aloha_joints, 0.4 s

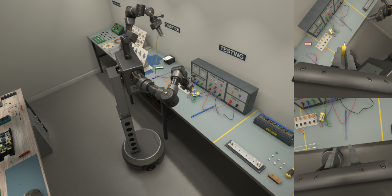R joints 126 76 -101 132 -79 9 130, 436 -394 410, 38 20 -91, 34 -94 -6, 30. L joints 157 16 -90 93 -73 49 136, 382 20 749, 31 -35 -89, -78 -63 -2, 11. Torso joints 917. Base. Camera -182 -1534 1499, 16 73 -66, 94 -32 -12
[2.739, 0.275, -1.569, 1.629, -1.277, 0.854, 2.381, 0.10, 2.191, 1.324, -1.767, 2.307, -1.385, 0.165, 2.275, 0.27, 0.917, 0.000, 0.000, 0.000]

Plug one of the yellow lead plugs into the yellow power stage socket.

[2.740, 0.273, -1.570, 1.626, -1.278, 0.856, 2.379, 0.00, 2.193, 1.327, -1.766, 2.310, -1.388, 0.167, 2.276, 0.27, 0.917, 0.000, 0.000, -0.120]
